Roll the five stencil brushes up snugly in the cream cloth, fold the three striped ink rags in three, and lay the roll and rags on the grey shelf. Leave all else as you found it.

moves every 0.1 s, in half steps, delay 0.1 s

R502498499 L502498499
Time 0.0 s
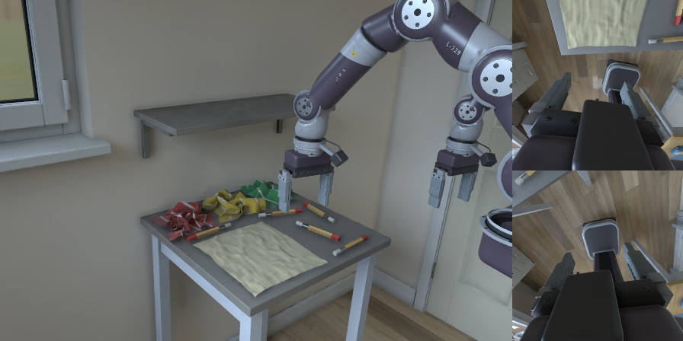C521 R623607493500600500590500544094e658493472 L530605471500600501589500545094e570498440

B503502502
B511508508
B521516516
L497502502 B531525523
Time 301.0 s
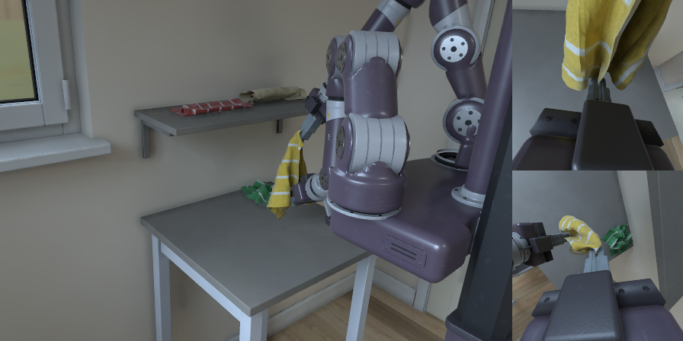C521 R534582538459587529460455580003e596477500 L532627528469561573592500539002e550523486

hold
R501498498502502501500 L500498497
R500498500502504501500 L495498493499502502500
R500496500500506503500 L486496488495504503500
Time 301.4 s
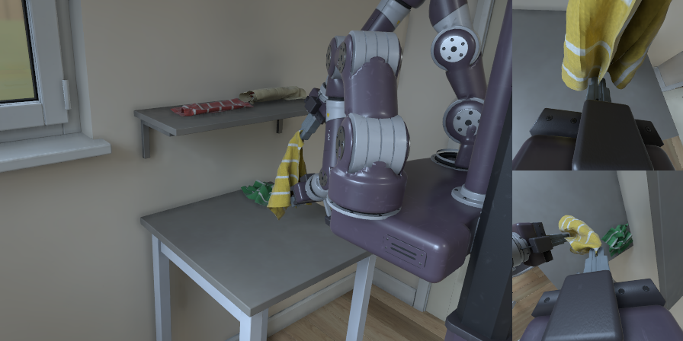C521 R534582538459586529461454580003e596477500 L531627527469561573592501538002e549523486

R500498503500508506500e504504498 L475494481491508508500
R500502506501512508500 L466492475488512511500
R499506507502514510500 L460492473487514512500
R499506507502514510500 L457486476485514514500
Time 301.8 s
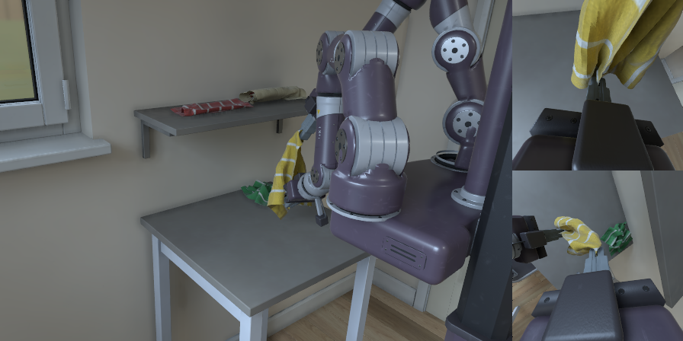C521 R534582539458585531468454582003e596478500 L526626524470565570594508532002e544520485

R499508507504512511500 L457486476483516517500
R501508508503510508500 L459482477483516517500
R499510510503508505500 L459482480483516517500
R498512509503506503500 L461480484483516517500
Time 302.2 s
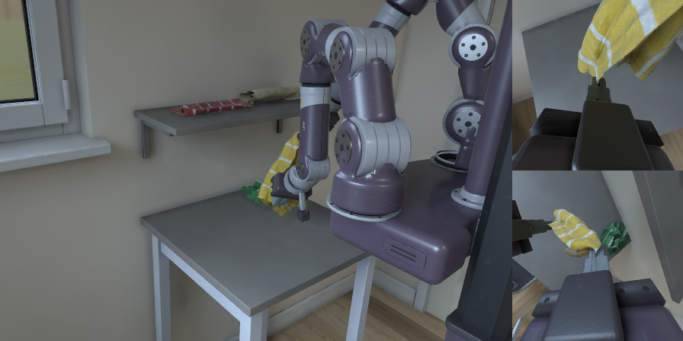C521 R534584541456582537477450584003e596481500 L517623519471569566596522519002e535515480

R496514510504502501500 L461476487483518517500
R496514510504500501500 L462470488483520517500
R496514510504500501500 L464466490483520517500
R496516510506500500500 L464462493481522518500
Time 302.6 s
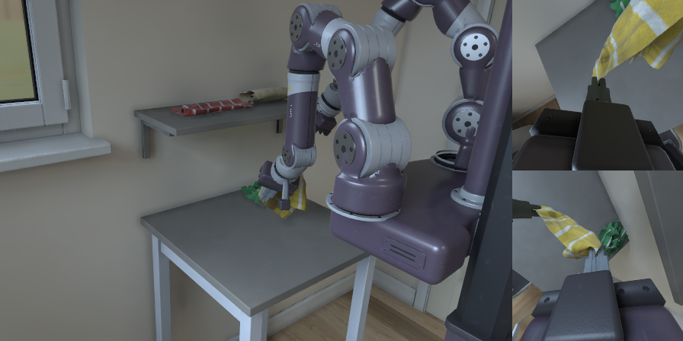C521 R532588544455580540479447582003e593484502 L507617517471574560593536500002e528505473

R495518512506500500500 L466460497481522518500
R493518515506500500500 L467460498483522517500
R494520513504500498500 L469460499484520515500
R494518513 L469458502486520517500
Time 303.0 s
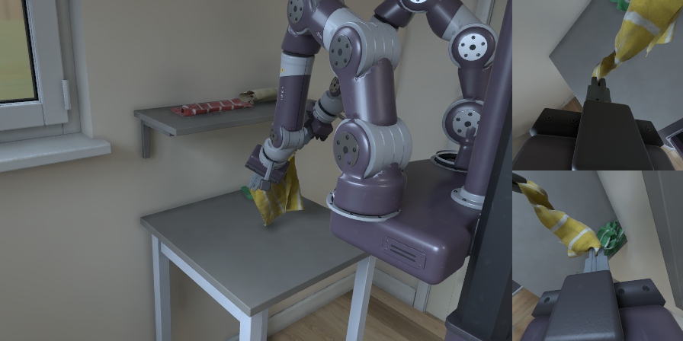C521 R531592547456579542478445580003e589488504 L500609516471578555587546480002e527497466

R494518513504500498500 L472458505487518515500
R494518513504498498500 L472458505488518514500
R491518513503498497500 L472458508488516514500
R491520513503498497500 L472458510490516512500
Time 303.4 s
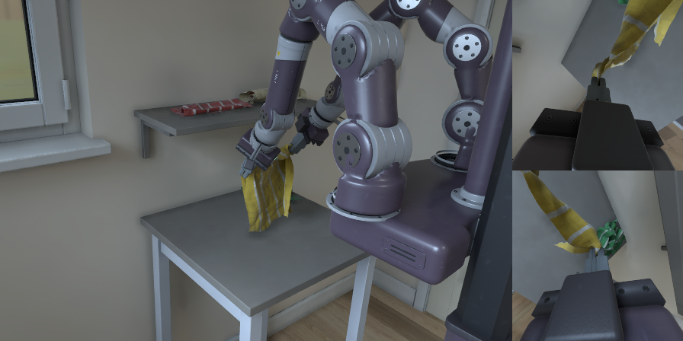C521 R529596550457579544476444579003e585491507 L494601518470580552578552465002e528492461

R491518513504496498500 L477460512491514511500
R492516512504496498500 L479462509494514510500
R495512509 L486470507495510509500
R498506506501500498500 L490480505496506505500
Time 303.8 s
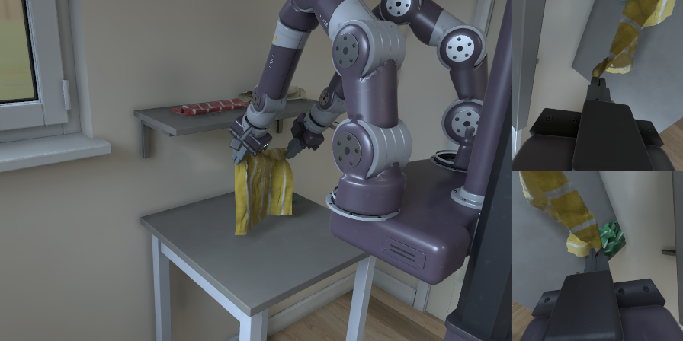C521 R527600553458579544474442577003e581495510 L490594520469581550571555455002e529489458

R500502503 L496488505
hold
hold
hold
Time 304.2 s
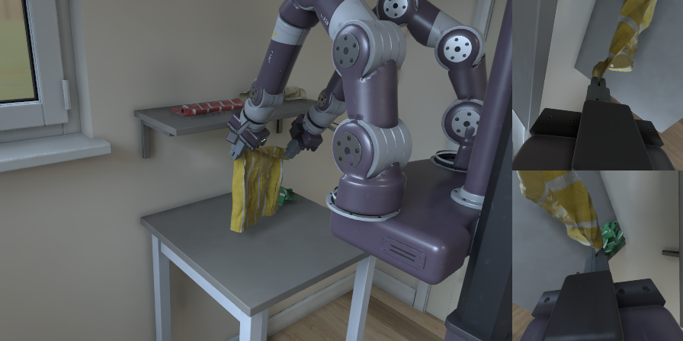C521 R527601553458579544473442577003e581495510 L489592521469581550570555454002e529488458

hold
hold
L504498498
hold
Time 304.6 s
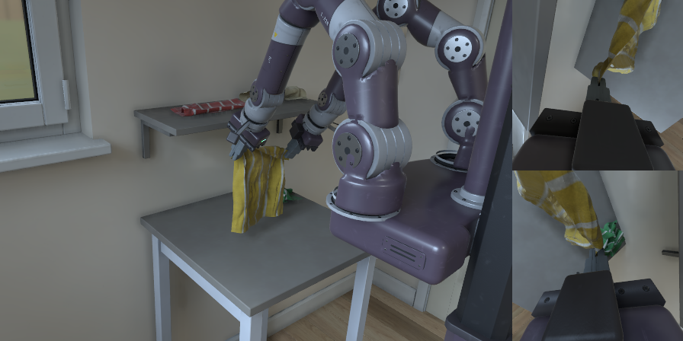C521 R527601553458579545474442577003e581495510 L489592521469581550570555454002e529488458

hold
hold
hold
hold
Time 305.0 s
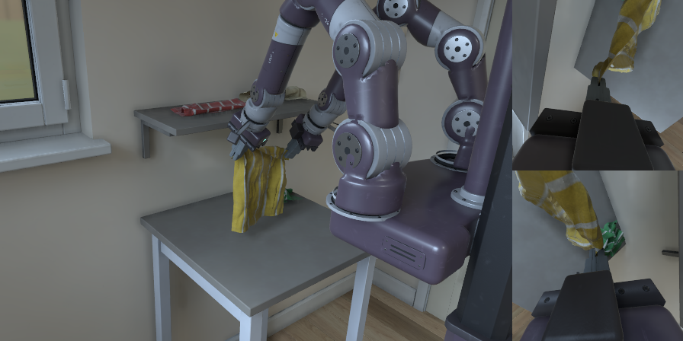C521 R527601553458579545474442577003e581495510 L489592521469581550570555454002e529488458

hold
hold
hold
hold
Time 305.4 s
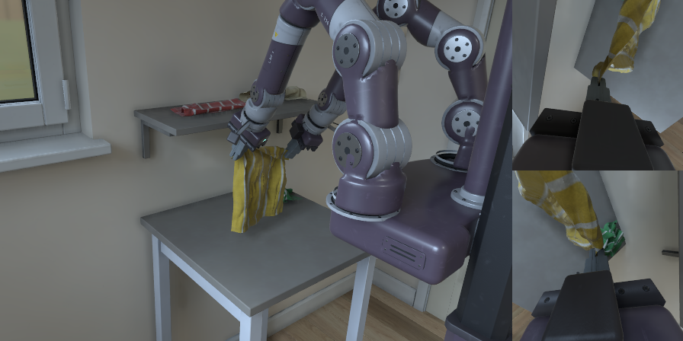C521 R527601553458579545474442577003e581495510 L489592521469581550570555454002e529488458

hold
hold
hold
hold
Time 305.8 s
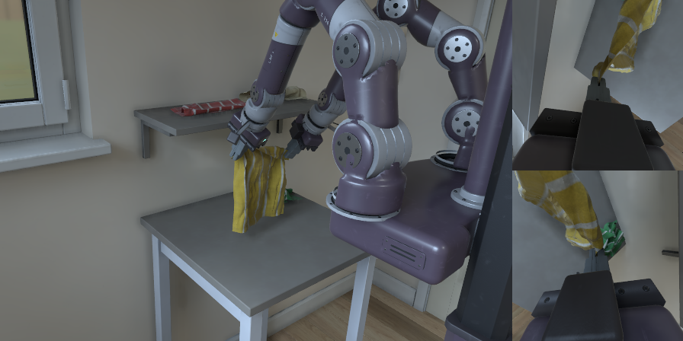C521 R527601553458579545474442577003e581495510 L489592521469581550570555454002e529488458

hold
hold
hold
hold
